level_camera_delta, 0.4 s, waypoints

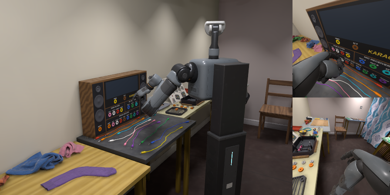R 508 481 2042, -28 89 35, 90 12 42, 71, tips 17 -13 122, 29 105 124, 6 44 75, -13 40 67. L -49 478 1800, -7 89 45, 92 -11 37, 0, tips 35 -78 94, 30 -110 120, 6 -40 64, -13 -37 59. Base. Camera 702, 0 25 97, 100 1 0

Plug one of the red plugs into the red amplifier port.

R500500500t500500500i500500500m500500500r501500501 L535600550482517506500t500500500i500501500m500500500r500501500 B500500500
